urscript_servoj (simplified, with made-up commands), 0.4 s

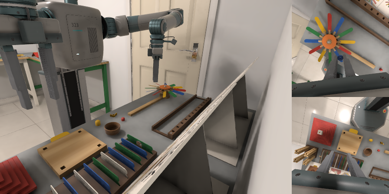R joints 122 76 -110 125 -78 95 -132, 443 -420 213, 0 0 -100, 0 100 0, 50. L joints 103 38 -105 129 -86 78 121, 458 147 121, 0 0 -100, 52 -86 0, 21. Torso joints 661. Base. Camera 809 -586 356, -45 81 -39, 87 49 2
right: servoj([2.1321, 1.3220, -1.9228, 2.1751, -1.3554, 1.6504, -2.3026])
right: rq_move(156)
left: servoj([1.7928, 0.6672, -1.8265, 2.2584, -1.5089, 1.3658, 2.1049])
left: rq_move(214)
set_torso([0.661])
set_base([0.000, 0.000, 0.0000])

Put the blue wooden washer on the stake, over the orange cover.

right: servoj([2.1308, 1.3216, -1.9237, 2.1742, -1.3572, 1.6495, -2.3034])
left: servoj([1.8014, 0.8036, -1.8503, 2.2247, -1.5122, 1.3885, 1.9367])
left: rq_move(254)
set_base([0.000, 0.000, 0.0002])
